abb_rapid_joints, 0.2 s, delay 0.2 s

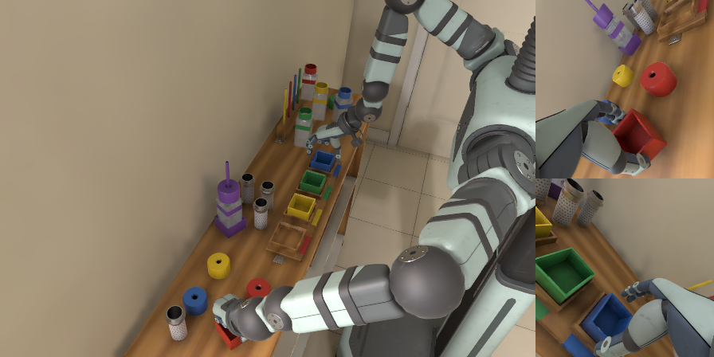R joints 127 -8 21 126 24 34 23, 443 -104 61, 0 2 -100, 100 0 0, 72, tips 12 -3 104, 20 81 106, 5 82 105, -8 34 55. L joints 125 73 15 86 11 -22 -100, 463 465 31, 0 1 -100, -85 53 0, 53, tips 13 -6 104, 20 -72 105, 6 -72 105, -8 -34 51. Torso joints 789. Base. Camera 245 875 875, 26 -69 -68, -93 -37 2
T_ROB_R: MoveAbsJ [126.8,-7.9,20.8,126.2,24.4,34.5,23.0], vmax, fine, tool0;
T_ROB_R: g_MoveTo 72.2;
T_ROB_R: Set_thumb [12.2,-3.5,104.3];
T_ROB_R: Set_index [19.9,81.0,105.8];
T_ROB_R: Set_middle [5.2,81.7,105.3];
T_ROB_R: Set_ring [-8.1,33.8,55.1];
T_ROB_L: MoveAbsJ [124.5,72.9,15.0,85.8,11.4,-21.7,-99.6], vmax, fine, tool0;
T_ROB_L: g_MoveTo 53.4;
T_ROB_L: Set_thumb [12.7,-6.0,104.3];
T_ROB_L: Set_index [19.7,-71.9,105.4];
T_ROB_L: Set_middle [5.7,-72.1,105.1];
T_ROB_L: Set_ring [-8.3,-34.0,50.6];
Set_torso [788.7];
Set_base [0.0,0.0,0.0];

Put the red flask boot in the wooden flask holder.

T_ROB_R: MoveAbsJ [128.9,-5.4,19.8,126.8,21.4,33.5,17.9], vmax, fine, tool0;
T_ROB_R: g_MoveTo 64.6;
T_ROB_R: Set_thumb [12.2,2.5,104.3];
T_ROB_R: Set_index [19.9,78.0,104.8];
T_ROB_R: Set_middle [5.2,76.7,105.3];
T_ROB_R: Set_ring [-8.2,33.8,55.0];
T_ROB_L: MoveAbsJ [126.6,73.2,14.3,86.3,12.8,-21.8,-99.9], vmax, fine, tool0;
T_ROB_L: g_MoveTo 38.5;
T_ROB_L: Set_thumb [13.4,-19.4,103.4];
T_ROB_L: Set_index [19.1,-64.3,105.3];
T_ROB_L: Set_middle [5.5,-65.4,104.1];
T_ROB_L: Set_ring [-8.3,-35.0,48.1];
Set_base [0.0,0.2,0.0];
